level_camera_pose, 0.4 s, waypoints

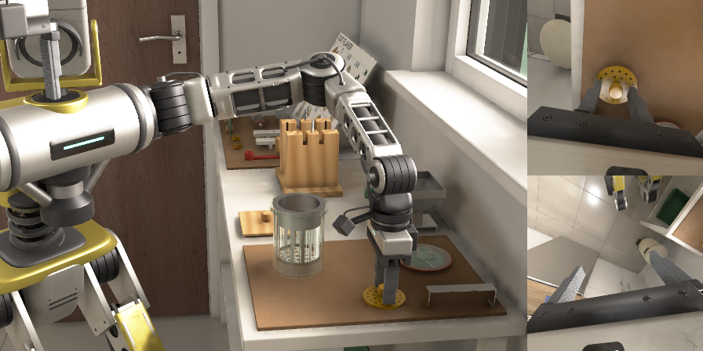R -307 220 808, 0 100 0, 70 0 72, 110. L 206 617 1034, 0 100 0, -9 0 100, 44. Base. Camera 1409, 0 37 93, 100 0 0
R423555452500600500570500572110 L551654509500600500491500600044 B500500500

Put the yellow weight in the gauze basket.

L551655509500600500491500600011
